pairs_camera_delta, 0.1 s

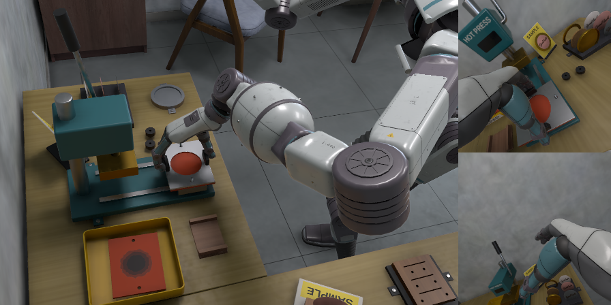R -163 -477 1218, -24 92 -32, -94 -31 -17, 119, tips 21 -14 152, 30 130 154, 6 130 155. L -115 13 1253, -7 69 72, 96 -16 24, 113, tips 21 13 152, 30 -121 156, 6 -120 154. Camera 1017, 9 -67 -73

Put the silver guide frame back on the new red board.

R: position x=+0 y=+0 z=+0 | L: position x=+0 y=+1 z=+1 grip=-12 thumb thumb_x=+0 thumb_y=-1 thumb_z=+1 index index_x=+3 index_y=-4 index_z=+0 middle middle_x=+2 middle_y=-6 middle_z=+1
